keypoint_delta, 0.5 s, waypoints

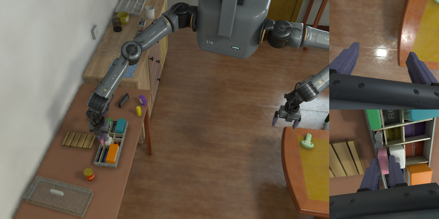R -351 1239 924, 0 100 0, 99 0 -12, 21. L 611 1229 987, 0 100 0, 97 0 -24, 94. Base. Camera 1974, -2 74 67, 100 2 0

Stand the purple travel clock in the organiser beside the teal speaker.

R501478501500500502500500500 L500500500 B500500500
